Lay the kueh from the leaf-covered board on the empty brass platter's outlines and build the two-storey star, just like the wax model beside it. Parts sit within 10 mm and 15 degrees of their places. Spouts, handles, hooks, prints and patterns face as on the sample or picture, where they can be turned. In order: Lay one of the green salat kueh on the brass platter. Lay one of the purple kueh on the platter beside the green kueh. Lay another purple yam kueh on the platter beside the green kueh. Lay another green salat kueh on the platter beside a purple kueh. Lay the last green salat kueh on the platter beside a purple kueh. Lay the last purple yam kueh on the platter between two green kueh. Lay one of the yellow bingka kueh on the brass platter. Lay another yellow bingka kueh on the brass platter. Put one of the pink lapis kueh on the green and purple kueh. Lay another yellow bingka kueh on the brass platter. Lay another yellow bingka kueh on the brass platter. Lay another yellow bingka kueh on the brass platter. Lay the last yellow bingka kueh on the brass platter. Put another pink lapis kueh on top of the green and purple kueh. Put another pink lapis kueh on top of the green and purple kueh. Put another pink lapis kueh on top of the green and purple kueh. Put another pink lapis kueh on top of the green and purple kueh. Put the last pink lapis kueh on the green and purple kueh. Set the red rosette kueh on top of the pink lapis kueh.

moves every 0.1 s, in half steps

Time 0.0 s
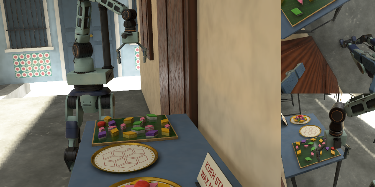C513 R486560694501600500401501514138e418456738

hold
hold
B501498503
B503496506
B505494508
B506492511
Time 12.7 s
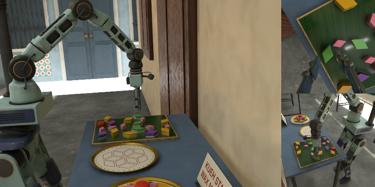C513 R491611632500600500494500400050e435484595

hold
R501500498500500500500
R500500500
R500504500
R501520503
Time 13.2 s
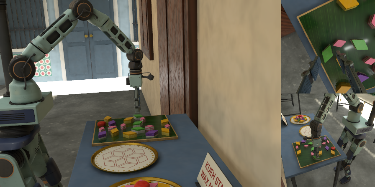C513 R491612631500600500495500400050e435485595

R503536504
R504542502
R502536501
R500522500
hold
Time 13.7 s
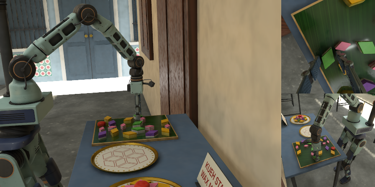C513 R492620632500600500495500400050e439490597

hold
R500500500500500500481
hold
hold
hold
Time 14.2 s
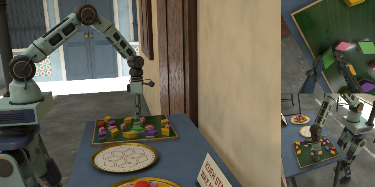C513 R491620632500600500495500400033e439490597

hold
hold
hold
R499476502e495486487
R501454498500502500500e486474482
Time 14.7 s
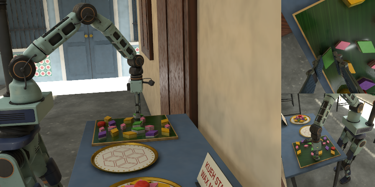C513 R491617632500600500495500400031e439489596

R501454485501508498500
R498472468500516500500
R495484446500526500500
R493490426500532500500
R492496410500534500500
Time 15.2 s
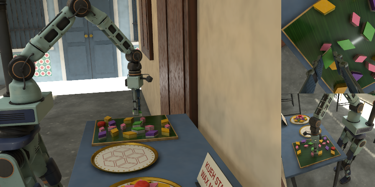C513 R490611618501600500474500404031e434481590

R493498404499534502500
R493498399499534502500
R491498398500532500500
R491500398500534500500
R491500398499534502500
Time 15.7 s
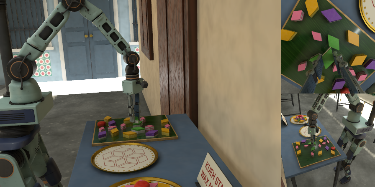C513 R488611591500600500444500417031e431476579

R493500399499534502500
R493500399498534499500
R491500398498534499500
R491500398499532502500
R491500398499534502500
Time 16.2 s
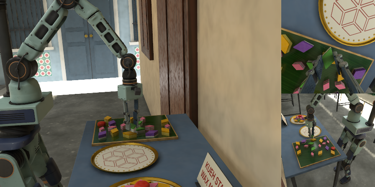C513 R486611563499600500421500438031e430474568

R492502396498534499500
R492502401498532499500
R492504401500534500500
R494506411500534500500
R493506421498534499500
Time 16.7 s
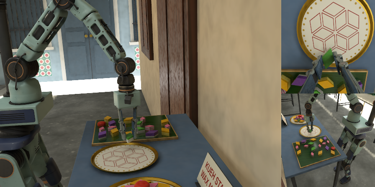C513 R484612537500600500406500467031e431475558

R495510445498528499500
R498512463498520499500
R500510482
R500502496500502500500
hold
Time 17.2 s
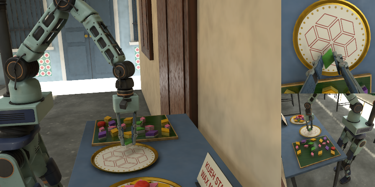C513 R483614530500600500402500479031e432477554

hold
R498520504500502500500
R498538504
R498538504
R500524500500500500510
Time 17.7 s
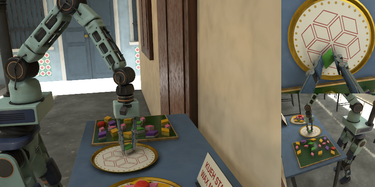C513 R483620531500600500402500479031e435480553

hold
R500502500
hold
R500496500
R500476500
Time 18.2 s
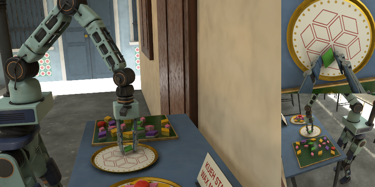C513 R483620531500600500402500479042e436481553

R499456502500500500508e474474503
R495450515
R492458531500498500500
R485472555500496500500
R476484573500494500500
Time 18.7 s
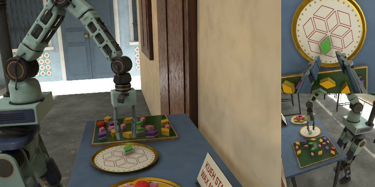C513 R480610539500600500403500477050e428473558

R471492588500494500500
R470496596500494500500
R471498599500494500500
R469500603502494501500
R470500601501494503500
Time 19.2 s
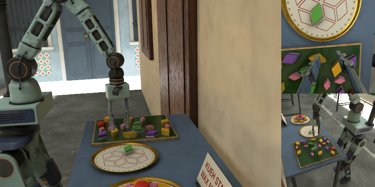C513 R472609566500600500404500472050e422468571

R470500601500494500500
R468500600500494500500
R468500600
R471500599502496501500
R471502599502494501500
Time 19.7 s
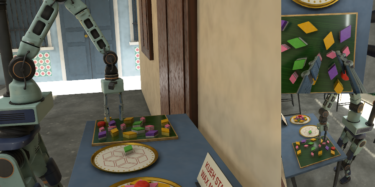C513 R463609594500600500405500467050e417466584

R471502588502494501500
R477502576500494500500
R482504556500496500500
R489504537502496501500
R497502516
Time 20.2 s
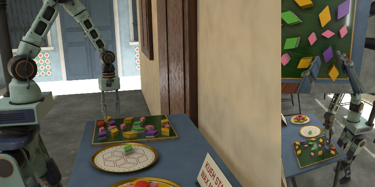C513 R458610610500600500407500463050e414467593

hold
R500500500
hold
R500504500500500500494
R499522502
R498542504500502500500
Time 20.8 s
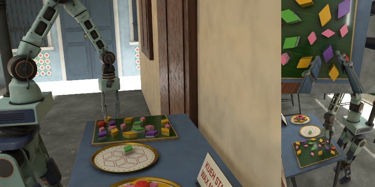C513 R458612610500600500407500463043e415468594

R499548502
R500538500
R500520500
R500506500
hold
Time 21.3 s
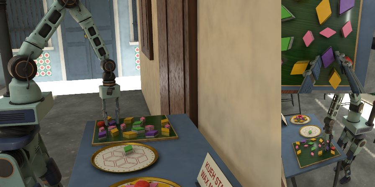C513 R458620610500600500407500464044e421472596

R500500500500500500489
hold
hold
hold
hold
hold
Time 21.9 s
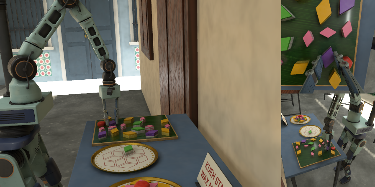C513 R458620610500600500407500464034e421472597

R500476500
R500454496e471472477
R501456483500494500500
R507470468500486500500
R511484445500478500500
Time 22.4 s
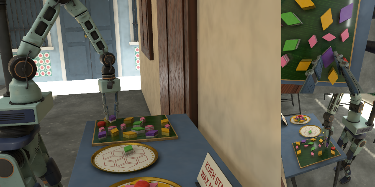C513 R459611605500600500410500457034e416467591

R512492424500474500500
R514496409500472500500
R519498400499472502500
R518500398499472502500
R519500396500470500500
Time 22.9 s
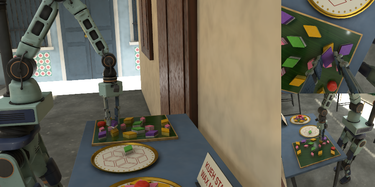C513 R464610579500600500424500435034e418466576

R518500398500470500500
R518500398500472500500
R519502396500472500500
R518502398500470500500
R518502398497470501500
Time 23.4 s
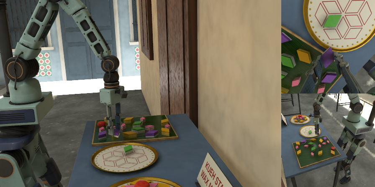C513 R468611551500600501445500417034e421467559

R520504399498472499500
R518504407500472500500
R513508422500472500500
R510512443498476499500
R506514463498484499500
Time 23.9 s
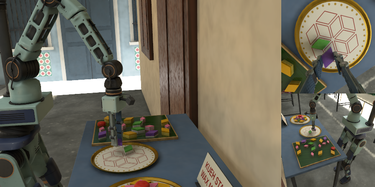C513 R472613530500600500466500406034e423472545

R504508482498492499500
hold
hold
R499500502500500500500
hold
R500502500
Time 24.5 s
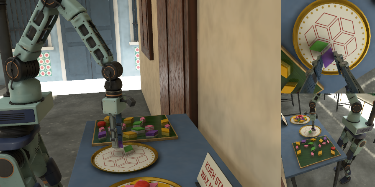C513 R472614528500600500469500405034e423473543

R500518500
R498536499500498500500
R498538499
R500524500500500500508
R500510500
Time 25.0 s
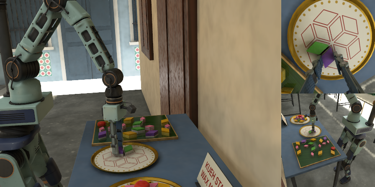C513 R472621528500600500469500405036e427477541

hold
hold
R500496500
R500476500
R501456503500500500508
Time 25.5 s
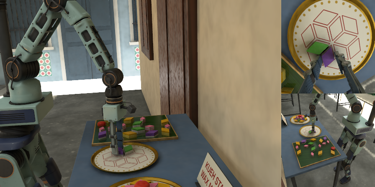C513 R472619528500600500469500405042e426476542

R508450511500498500500
R520460523500494500500
R537474540500492500500
R546486553500490500500
R555494562500488500500
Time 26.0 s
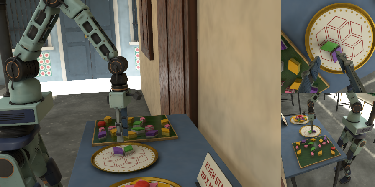C513 R479609536500600500475500403050e424472548

R560498569500488500500e530518521
R563500572500490500500
R561502571500490500500
R561502571500488500500
R561502571501488498500
